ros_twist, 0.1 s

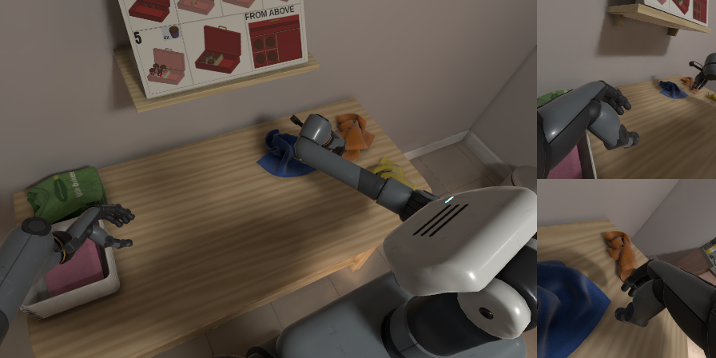R 609 -366 857, -1 1 -100, 15 -99 -1, 33, tips 17 22 123, 26 71 125, 6 71 125, -15 72 121. L 523 275 988, -17 -69 -71, -97 25 -1, 46, tips 16 -16 124, 26 -78 125, 6 -78 125, -15 -78 121. Base. Camera 66 227 1757, 48 -34 -81, -46 -88 10

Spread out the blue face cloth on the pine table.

right_twist: {linear: {x: 0.033, y: -0.006, z: -0.053}, angular: {x: 0.02, y: 0.03, z: -0.28}}
right_gripper: {position: 0.033}
right_thumb: {thumb_x: 0.000, thumb_y: 0.000, thumb_z: 0.000}
right_index: {index_x: 0.000, index_y: 0.000, index_z: 0.000}
right_middle: {middle_x: 0.000, middle_y: 0.000, middle_z: 0.000}
right_ring: {ring_x: 0.000, ring_y: 0.000, ring_z: 0.000}
left_twist: {linear: {x: -0.020, y: -0.068, z: -0.014}, angular: {x: -0.32, y: 0.05, z: -0.11}}
left_gripper: {position: 0.048}
left_thumb: {thumb_x: 0.000, thumb_y: 0.000, thumb_z: 0.000}
left_index: {index_x: 0.000, index_y: 0.000, index_z: 0.000}
left_middle: {middle_x: 0.000, middle_y: 0.000, middle_z: 0.000}
left_ring: {ring_x: 0.000, ring_y: 0.000, ring_z: 0.000}
cmd_vel: {linear: {x: 0.000, y: 0.000}, angular: {z: 0.00}}
